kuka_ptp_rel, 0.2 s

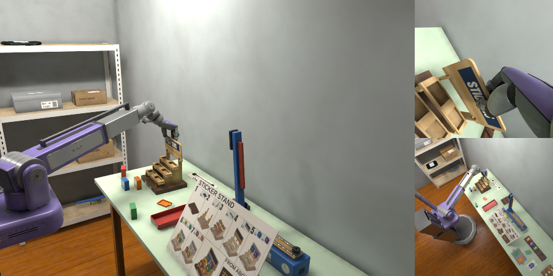R joints -22 99 190 -31 -70 11, 778 185 227, 1 -41 -91, 100 9 -3, 1, tips 15 40 123, 21 56 121, 4 54 123, -12 51 119, -28 52 107. Torso joints 616. Base. Camera -38 -1244 797, 56 76 -31, 81 -59 1

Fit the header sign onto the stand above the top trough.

PTP_REL {A1 0.39, A2 -0.06, A3 10.0, A4 1.37, A5 -1.64, A6 -1.28}
GRIP(0.0)
